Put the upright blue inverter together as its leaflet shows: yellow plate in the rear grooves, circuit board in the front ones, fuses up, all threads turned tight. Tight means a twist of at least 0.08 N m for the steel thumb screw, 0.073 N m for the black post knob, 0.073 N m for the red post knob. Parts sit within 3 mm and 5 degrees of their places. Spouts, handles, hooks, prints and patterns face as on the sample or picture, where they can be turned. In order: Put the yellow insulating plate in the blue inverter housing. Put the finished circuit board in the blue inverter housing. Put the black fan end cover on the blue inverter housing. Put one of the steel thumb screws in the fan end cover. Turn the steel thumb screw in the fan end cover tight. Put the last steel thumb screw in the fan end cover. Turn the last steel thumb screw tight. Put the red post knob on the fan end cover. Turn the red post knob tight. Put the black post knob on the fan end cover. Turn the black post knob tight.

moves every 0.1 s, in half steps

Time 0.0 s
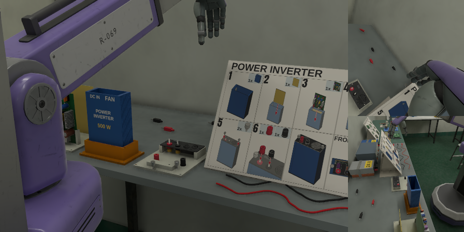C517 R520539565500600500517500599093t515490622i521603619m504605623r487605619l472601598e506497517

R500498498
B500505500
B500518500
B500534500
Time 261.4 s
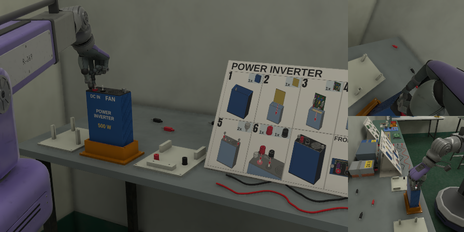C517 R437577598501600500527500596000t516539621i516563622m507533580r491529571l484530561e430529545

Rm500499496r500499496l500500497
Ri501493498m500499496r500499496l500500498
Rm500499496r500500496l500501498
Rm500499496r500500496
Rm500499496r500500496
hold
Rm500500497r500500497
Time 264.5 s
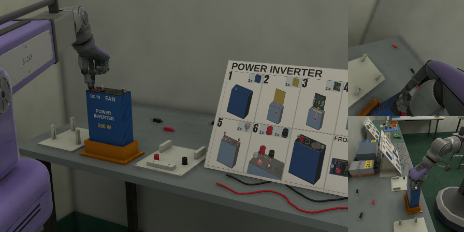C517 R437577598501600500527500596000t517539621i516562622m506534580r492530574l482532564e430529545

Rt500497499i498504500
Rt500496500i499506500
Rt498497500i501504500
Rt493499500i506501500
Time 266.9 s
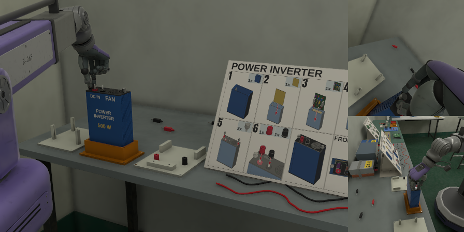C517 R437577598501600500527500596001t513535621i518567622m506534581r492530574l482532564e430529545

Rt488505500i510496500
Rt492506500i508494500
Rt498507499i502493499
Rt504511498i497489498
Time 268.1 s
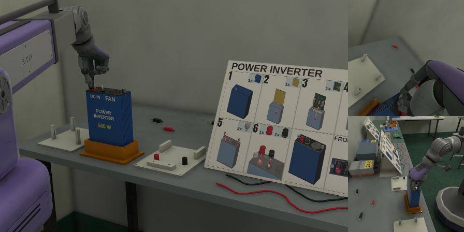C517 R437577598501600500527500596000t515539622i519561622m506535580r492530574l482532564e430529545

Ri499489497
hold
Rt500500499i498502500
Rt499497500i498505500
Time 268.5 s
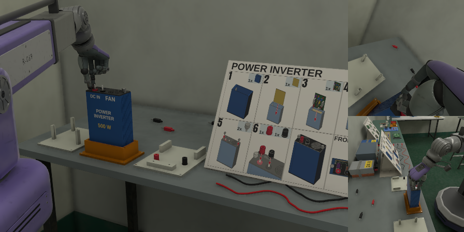C517 R437577598501600500527500596000t517538621i516563622m506534581r492530574l482532564e430529545

Rt499496500i499506500
Rt497497500i502504500
Rt492500500i507501500
Rt488503500i510497500
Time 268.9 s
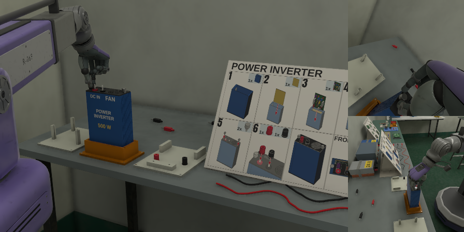C517 R437577598501600500527500596000t512536621i520567622m506534581r492530574l482532564e431529545

Rt489506500i509495500
Rt494506499i504493499
Rt502510498i499490498
Rt507514496i495488497
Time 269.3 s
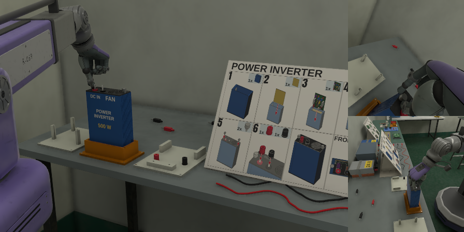C517 R437577598501600500527500596000t507540622i525557621m506536581r492530574l482532564e430529545

Rt510511497
Ri497494499
Rt508511496i497494498
hold
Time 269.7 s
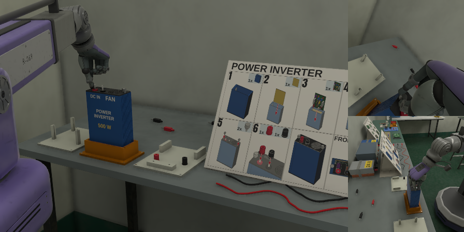C517 R437577598501600500527500596000t511539622i522558622m506536581r492530574l482532564e430529545

Rt508512495i497492497
Rt508513494i497491497
Ri497491497
Rt507514493
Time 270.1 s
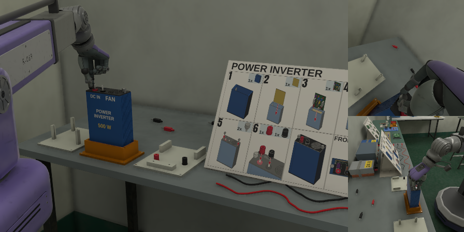C517 R437577598501600500527500596000t514539622i518560622m506535581r492530574l482532564e430529545

Ri499489496
Rt502501499i498502500
Rt500498499i498504500
Rt500496499i499506500
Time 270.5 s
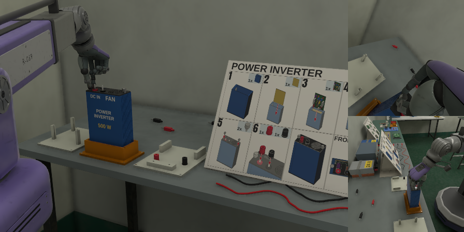C517 R437577598501600500527500596000t517537621i516564622m506535581r492530574l482532564e430529545

Rt498497500i500504500
Rt494499500i505502500
Rt489502500i509498500
Rt489505500i511495500
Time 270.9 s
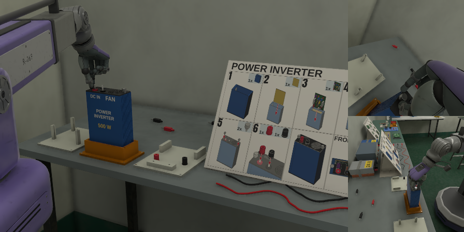C517 R437577598501600500527500596000t508537621i523565622m506534581r492530574l482532564e431529545

Rt493506500i507494500
Rt500508499i500492499
Rt505512497i495489497
Rt509515496i495488497
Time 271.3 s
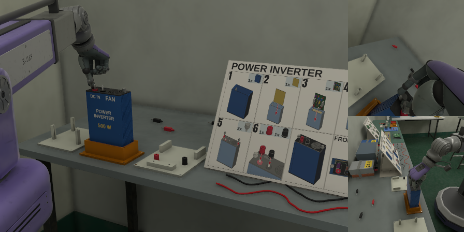C517 R437577598501600500527500596000t507540622i524556621m506536581r492530574l482532564e430529545

Rt510511497i497494498
Ri497495498
Ri497494498
Rt508512495i497493497
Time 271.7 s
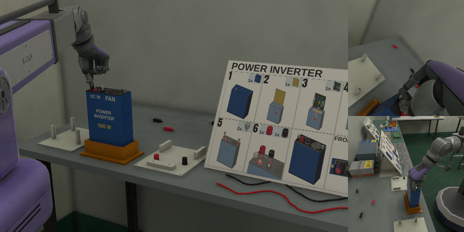C517 R437577598501600500527500596000t511539622i522559622m506536581r492530574l482532564e430529545

Rt508513494i497492497
Rt508513494i497491497
Ri497490497
Rt507514494
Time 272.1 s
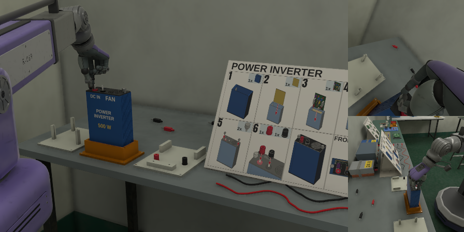C517 R437577598501600500527500596000t515539622i517561622m506535581r492530574l482532564e430529545

Ri500488497
Rt501499499i500502500
Rt499496499i499505500
Rt498496499i499505500
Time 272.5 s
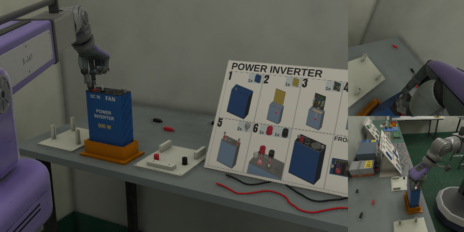C517 R437577598501600500527500596000t517537621i515565622m506534581r492530574l482532564e430529545

Rt495498500i503504500
Rt491500500i508500500
Rt489504500i511496500
Rt490506500i509495500
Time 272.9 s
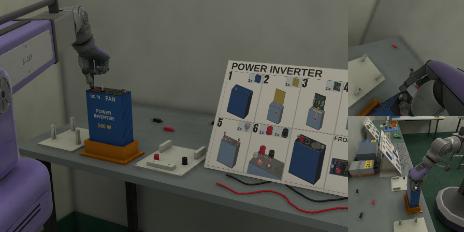C517 R437577598501600500527500596000t507538621i525564622m506535581r492530574l482532564e430529545

Rt497507499i503493499
Rt504510498i497490498
Rt508514497i494487497
Rt510511497i496492498
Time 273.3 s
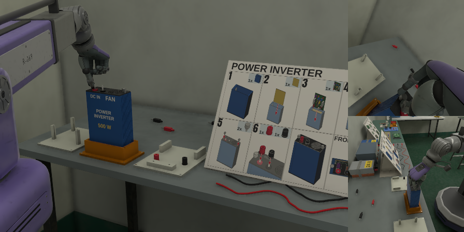C517 R437577598501600500527500596000t508540622i524556621m506536581r492530574l482532564e430529545

Ri497494498
Rt508511496
Rt508512495i497493497
Rt508513495
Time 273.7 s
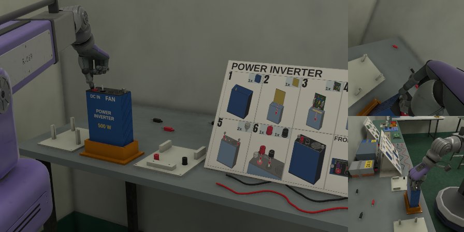C517 R437577598501600500527500596000t510539622i522558621m506535581r492530574l482532564e430529545

Rt509513494i497492497
Ri497491497
Rt508514494i497490497
hold
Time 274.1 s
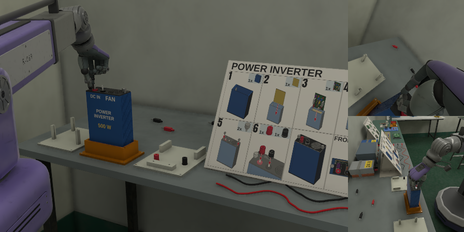C517 R437577598501600500527500596000t517539622i517561622m506535581r492530574l482532564e430529545

Rt501500499i498502500
Rt500497499i499505500
Rt499496499i499506500
Rt497497500i501504500
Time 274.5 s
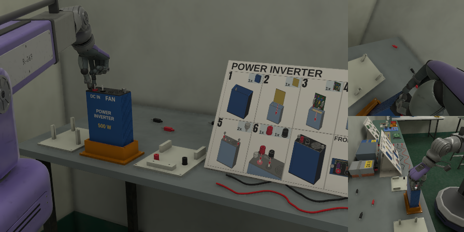C517 R437577598501600500527500596000t517536621i516566622m506534581r492530574l482532564e430529545

Rt493499500i506501500
Rt489503500i510498500
Rt489506500i510495500
Rt493506500i505494500
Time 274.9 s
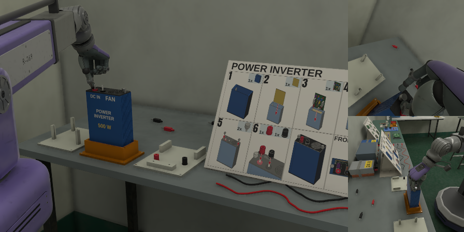C517 R437577598501600500527500596000t506538621i527563622m506535581r492530574l482532564e430529545

Rt501509499i499491499
Rt506513497i495488497
Rt508515496i495488497
Rt509511497i497494498
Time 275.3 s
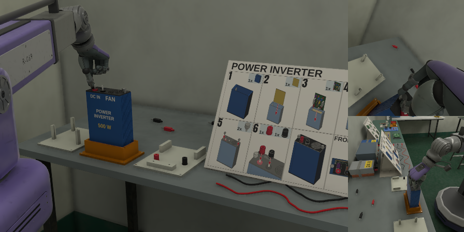C517 R437577598501600500527500596000t508540622i523556622m506536581r492530574l482532564e430529545

Rt509511496
Rt509512495i497494497
hold
Rt508513494i497491497
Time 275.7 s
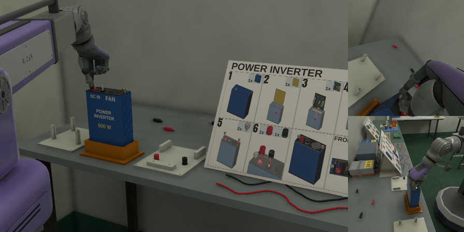C517 R437577598501600500527500596000t512539622i521559622m506535580r492530574l482532564e430529545

Ri497490497
Rt507514494
hold
hold
